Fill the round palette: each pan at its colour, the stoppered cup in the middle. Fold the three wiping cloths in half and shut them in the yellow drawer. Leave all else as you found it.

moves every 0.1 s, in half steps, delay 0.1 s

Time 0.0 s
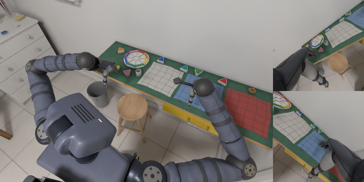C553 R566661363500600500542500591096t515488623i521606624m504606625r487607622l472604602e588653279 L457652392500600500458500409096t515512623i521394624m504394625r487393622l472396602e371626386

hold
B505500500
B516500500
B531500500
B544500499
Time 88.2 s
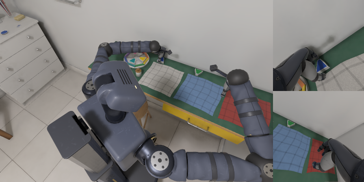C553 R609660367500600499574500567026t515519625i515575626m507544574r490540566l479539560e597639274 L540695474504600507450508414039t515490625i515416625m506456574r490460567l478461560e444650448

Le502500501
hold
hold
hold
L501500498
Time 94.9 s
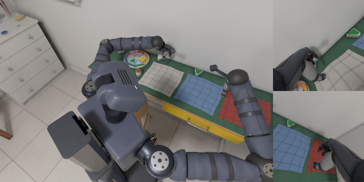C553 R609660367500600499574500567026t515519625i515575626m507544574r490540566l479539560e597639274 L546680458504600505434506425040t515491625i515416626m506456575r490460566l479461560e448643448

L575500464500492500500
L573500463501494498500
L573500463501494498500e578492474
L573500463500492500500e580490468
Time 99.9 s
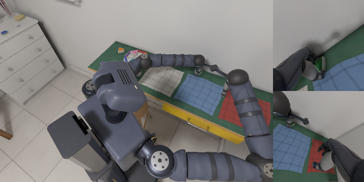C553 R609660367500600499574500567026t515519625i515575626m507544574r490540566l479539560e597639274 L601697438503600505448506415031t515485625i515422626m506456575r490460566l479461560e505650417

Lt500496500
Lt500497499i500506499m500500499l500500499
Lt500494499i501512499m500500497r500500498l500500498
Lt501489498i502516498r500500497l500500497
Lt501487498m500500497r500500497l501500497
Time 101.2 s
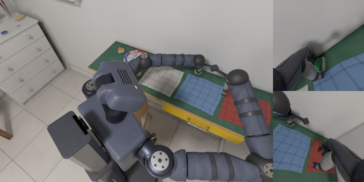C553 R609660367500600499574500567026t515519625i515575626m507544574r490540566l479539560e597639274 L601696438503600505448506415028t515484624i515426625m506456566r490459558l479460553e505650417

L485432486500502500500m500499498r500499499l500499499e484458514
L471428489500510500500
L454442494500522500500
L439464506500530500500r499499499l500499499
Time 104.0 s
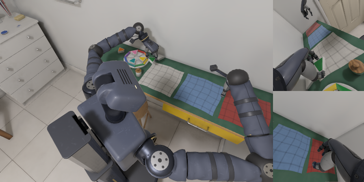C553 R609660367500600499574500567026t515519625i515575626m507544574r490540566l479539560e597639274 L519678456506600496420507559028t515484624i515426625m506455563r489457556l478458551e428652447

L456504524501538503500
L456504524501538503500
L456502524500536500500
L456502524500536500500
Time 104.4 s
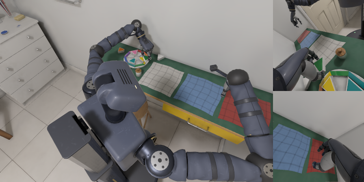C553 R609660367500600499574500567026t515519625i515575626m507544574r490540566l479539560e597639274 L509679461504600495439507579028t515484624i515426625m506455563r489457556l478458551e430653448

L456502524502536501500
L456502524501536503500
L456504524501536503500e512488500
L464524520502528501500
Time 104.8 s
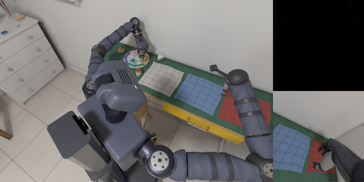C553 R609660367500600499574500567026t515519625i515575626m507544574r490540566l479539560e597639274 L500680466503600494460507591028t515484624i515426625m506455563r489457556l478458551e433653448

L477548514500518500500
L489554507499510502500
L496542502
L500524500
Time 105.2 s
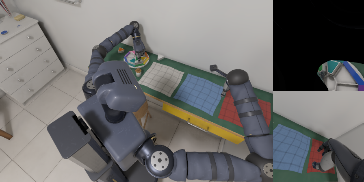C553 R609660367500600499574500567026t515519625i515575626m507544574r490540566l479539560e597639274 L495689469502600494474507596028t515484624i515426625m506455563r489457556l478458551e433654448

hold
hold
hold
L502502501
L502506501500498500500
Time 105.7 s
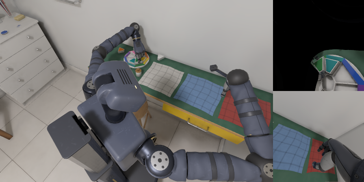C553 R609660367500600499574500567026t515519625i515575626m507544574r490540566l479539560e597639274 L495691469501600494474506596028t515484624i515426625m506455563r489457556l478458551e433655448

L502510501
L502510501
L500508500
L500506500
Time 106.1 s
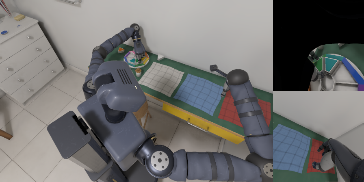C553 R609660367500600499574500567026t515519625i515575626m507544574r490540566l479539560e597639274 L495693470502600494473507596028t515484624i515426625m506455563r489457556l478458551e433656448

hold
hold
hold
Lt500493499i501507499
Lt500499500i500501500
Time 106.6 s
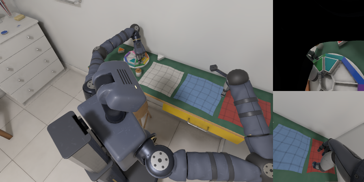C553 R609660367500600499574500567026t515519625i515575626m507544574r490540566l479539560e597639274 L495694470501600494473506596028t515484624i515426625m506455563r489457556l478458551e433656448

Lt500502500i500498500
Lt500503500i500497500
Lt500504500i500497500
Lt500506500i500493500m500501503r500501502l500501501
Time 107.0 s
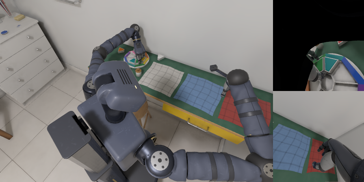C553 R609660367500600499574500567026t515519625i515575626m507544574r490540566l479539560e597639274 L495694470502600494474506596032t515486625i515423625m506455563r489457556l478458551e433656448

Lt500504500m500501506r501503503l501502505
Lm500500506r500502506l500501503
Li500498500m500500506r500501504l501502503
Lm500500505r500500503l501502503
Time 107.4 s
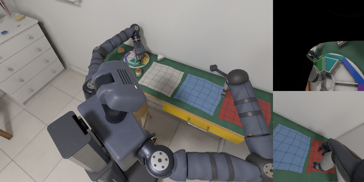C553 R609660367500600499574500567026t515519625i515575626m507544574r490540566l479539560e597639274 L495694470502600494474506596040t515491625i515416625m506456569r490460561l478460555e433656448

Lr500500502
Lm500500502r500500502
Lr500500502l500500502
Lr500500502
Lr500500502
Ll500499501
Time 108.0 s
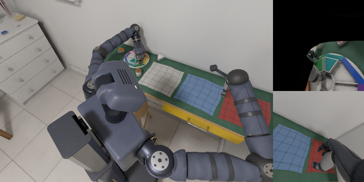C553 R609660367500600499574500567026t515519625i515575626m507544574r490540566l479539560e597639274 L495694470502600494474506596040t515491625i515416625m506456574r490460566l478462559e433656448

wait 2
L498484499500496500500
L498468499502492501500
L494452506503486499500
L487446513503478499500
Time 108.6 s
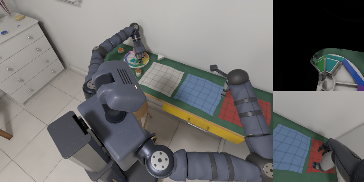C553 R609660367500600499574500567026t515519625i515575626m507544574r490540566l479539560e597639274 L495690470501600494471506595040t515491625i515416625m506456574r490460566l478461560e433655448

L478460524500472500500
L469482535500470500500
L463496543500468500500
L463498543500466500500
